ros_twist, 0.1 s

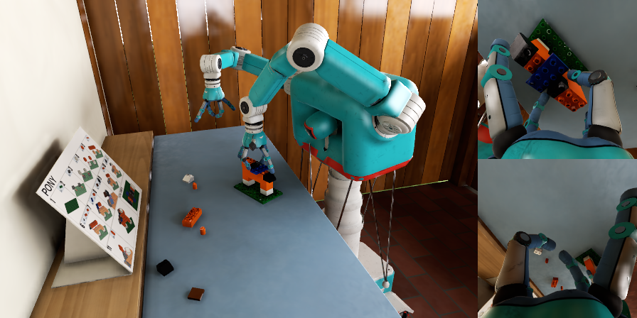R 396 -345 200, 1 0 -100, -29 96 -1, 11, tips 0 -13 111, 96 0 108, 0 12 111, -92 0 112. L 357 -46 106, 0 0 -100, 96 29 0, 44, tips 0 29 122, 84 0 117, 0 -29 123, -85 0 117. Base. Camera 796 959 651, -32 -84 -43, -92 38 -5

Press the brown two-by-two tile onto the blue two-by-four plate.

right_twist: {linear: {x: 0.000, y: 0.000, z: 0.000}, angular: {x: 0.00, y: 0.00, z: 0.00}}
right_gripper: {position: 0.012}
right_thumb: {thumb_x: 0.000, thumb_y: 0.000, thumb_z: 0.000}
right_index: {index_x: 0.000, index_y: 0.000, index_z: 0.000}
right_middle: {middle_x: 0.000, middle_y: 0.000, middle_z: 0.000}
right_ring: {ring_x: 0.000, ring_y: 0.000, ring_z: 0.000}
left_twist: {linear: {x: 0.000, y: 0.000, z: 0.000}, angular: {x: 0.00, y: 0.00, z: 0.00}}
left_gripper: {position: 0.045}
left_thumb: {thumb_x: 0.000, thumb_y: 0.011, thumb_z: 0.010}
left_index: {index_x: 0.020, index_y: 0.000, index_z: -0.013}
left_middle: {middle_x: 0.000, middle_y: 0.000, middle_z: 0.000}
left_ring: {ring_x: 0.000, ring_y: 0.000, ring_z: 0.000}
cmd_vel: {linear: {x: 0.000, y: 0.000}, angular: {z: 0.00}}
